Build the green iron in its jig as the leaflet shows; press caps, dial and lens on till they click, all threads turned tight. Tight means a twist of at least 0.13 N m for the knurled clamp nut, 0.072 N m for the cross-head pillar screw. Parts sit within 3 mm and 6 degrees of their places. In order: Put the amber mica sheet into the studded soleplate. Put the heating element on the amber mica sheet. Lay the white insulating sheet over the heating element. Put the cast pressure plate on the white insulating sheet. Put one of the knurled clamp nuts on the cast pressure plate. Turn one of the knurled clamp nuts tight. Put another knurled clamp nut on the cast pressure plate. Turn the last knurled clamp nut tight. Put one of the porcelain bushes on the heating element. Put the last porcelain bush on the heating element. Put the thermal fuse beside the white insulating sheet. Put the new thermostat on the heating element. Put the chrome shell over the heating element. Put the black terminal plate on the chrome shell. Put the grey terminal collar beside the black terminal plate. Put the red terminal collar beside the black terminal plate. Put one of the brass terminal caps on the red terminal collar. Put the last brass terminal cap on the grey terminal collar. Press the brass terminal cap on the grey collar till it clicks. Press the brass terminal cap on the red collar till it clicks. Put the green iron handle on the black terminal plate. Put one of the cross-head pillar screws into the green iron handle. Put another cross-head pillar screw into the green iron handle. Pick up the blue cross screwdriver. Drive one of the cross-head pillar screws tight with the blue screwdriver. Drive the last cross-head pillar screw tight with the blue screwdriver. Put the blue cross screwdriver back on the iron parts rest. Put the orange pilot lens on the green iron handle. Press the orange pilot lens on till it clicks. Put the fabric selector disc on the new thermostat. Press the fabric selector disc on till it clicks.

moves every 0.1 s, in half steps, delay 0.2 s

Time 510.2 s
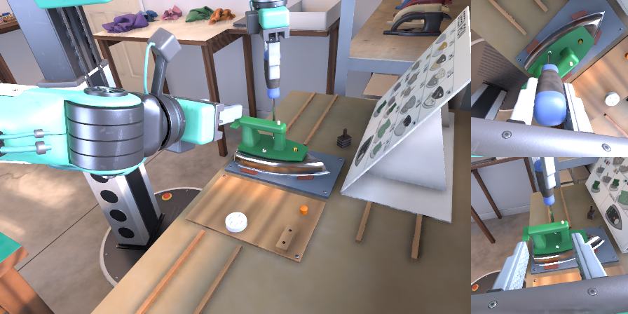C536 R490560360546534582587500451052e374518316 L515566401500600500499500400029e526493493

L496500502499622502500
L498500503499622502500
L497500505499620502500
L497500505499620502500
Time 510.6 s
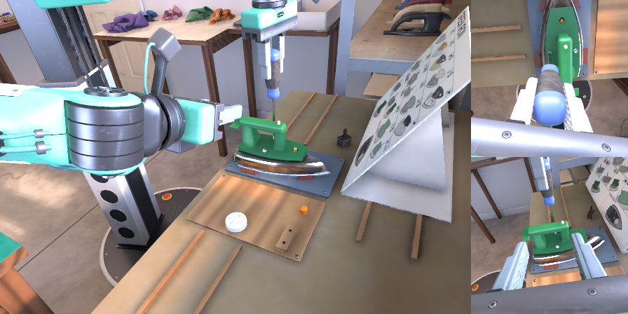C536 R490560360546534582587500451052e374518316 L515566401500600500423500436029e527491492

L498500503501620503500
L498500503501620503500
L498500503501620503500
L498500503501620503500
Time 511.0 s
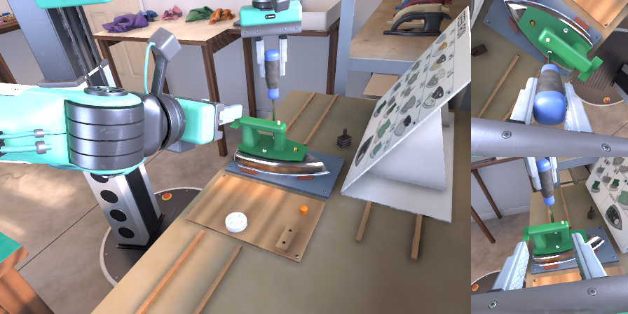C536 R490560360546534582587500451052e374518316 L515566401500600500402500518029e527490492

L498500503502620501500
L498500503502620501500
L498500503502620501500
L498500503502620501500
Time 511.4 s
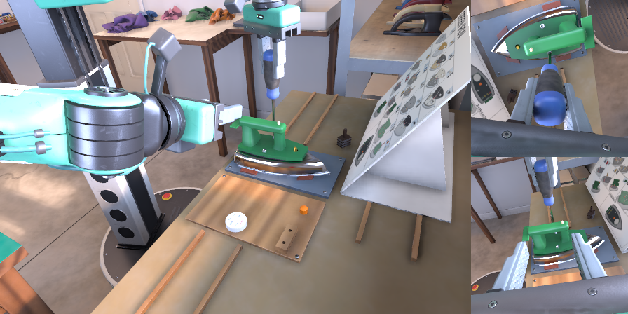C536 R490560360546534582587500451052e374518316 L515566401501600500450500587029e527488491

L498500503502620501500
L498500503500622500500
L498500503500612500500
L498500503502572501500
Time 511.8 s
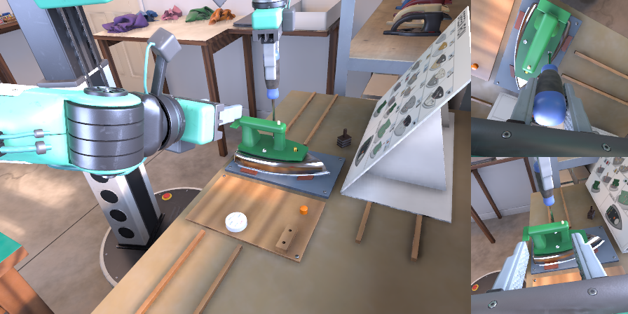C536 R490560360546534582587500451052e374518316 L515566401501600500535500594029e527487491

hold
hold
L498500503500500500500
hold
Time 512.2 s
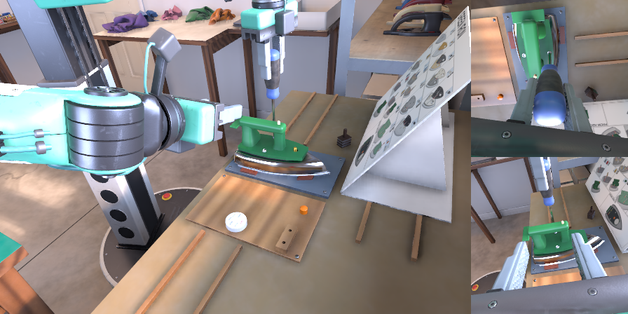C536 R490560360546534582587500451052e374518316 L515566401500600500571500571029e527487491

hold
L499494502502490501500
L499490502502476501500
L498490503500440500500
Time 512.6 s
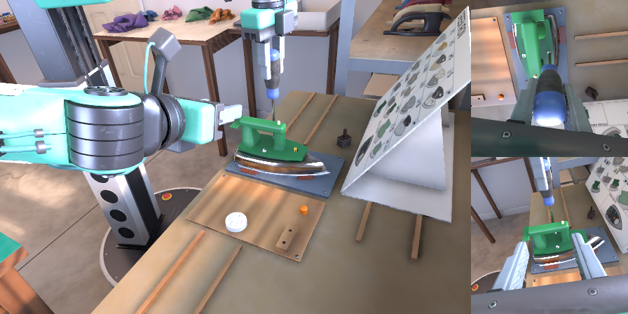C536 R490560360546534582587500451052e374518316 L515566401501600500571500571029e527487491

L500494504501404498500
L500496504501386498500
L499496502500382500500
L499498502500382500500
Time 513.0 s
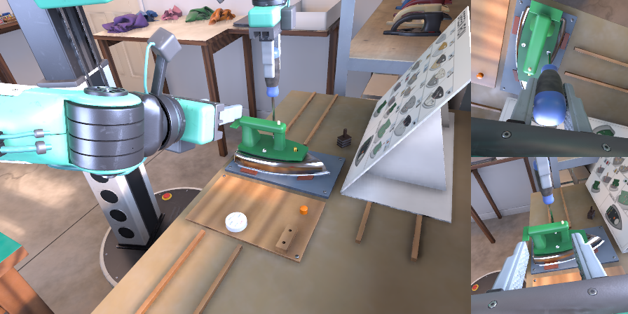C536 R490560360546534582587500451052e374518316 L515565401500600501527499596029e527487491

L498498503500382500500
L498498503501380498500
L498498503501382498500
L498498503500382500500
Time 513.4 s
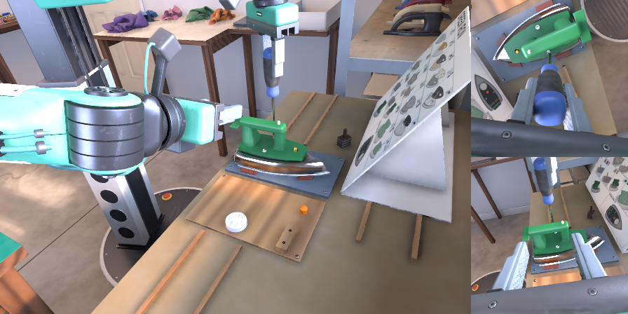C536 R490560360546534582587500451052e374518316 L515565401500600500445499583029e527488491

L498496503500382500500e500502500
L498496503501380498500
L498498503501382498500
L496498502501382498500
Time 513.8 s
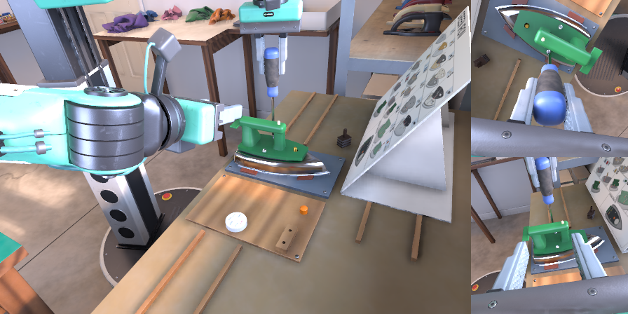C536 R490560360546534582587500451052e374518316 L515565401499600500401499513029e527489492

L499498502500382500500
L497498501500384500500
L499498502500382500500
L496498502501382498500
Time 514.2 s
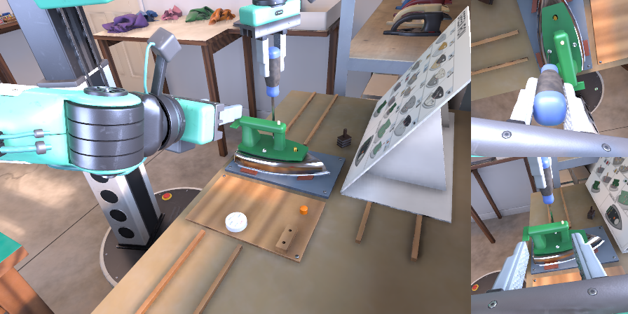C536 R490560360546534582587500451052e374518316 L515565401499600500425499434029e527490492

L496498502501380498500
L497496501500382500500
L499496502500382500500
L501498503502382501500
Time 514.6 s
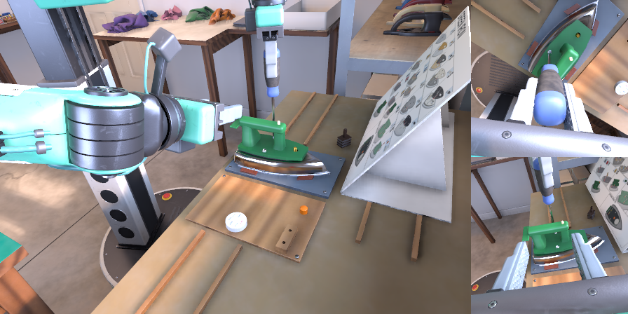C536 R490560360546534582587500451052e374518316 L515565401500600499503499400029e527492492

L499500502502390501500
L499504502500430500500
L499506502501480498500
L498504503500544500500
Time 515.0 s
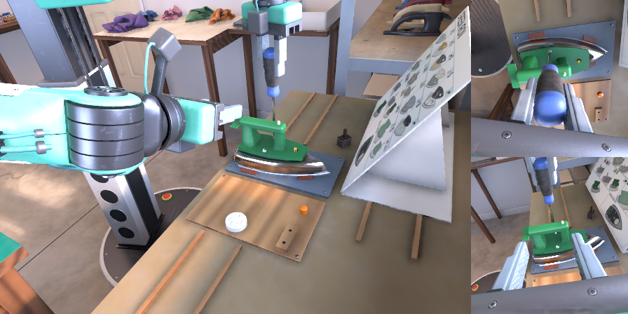C536 R490560360546534582587500451052e374518316 L515565401500600500573500432029e526495493

L496502502498592499500
L498500503498614499500
L498500503497620501500
L498500503499620502500
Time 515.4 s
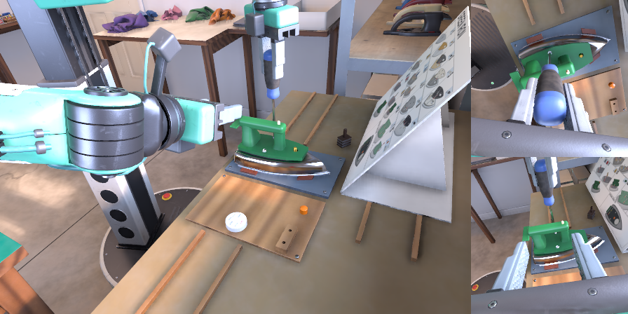C536 R490560360546534582587500451052e374518316 L515566401500600500542500409029e526494492

L498500503499620502500
L496500502499620502500
L498500503499622502500
L497500505499620502500
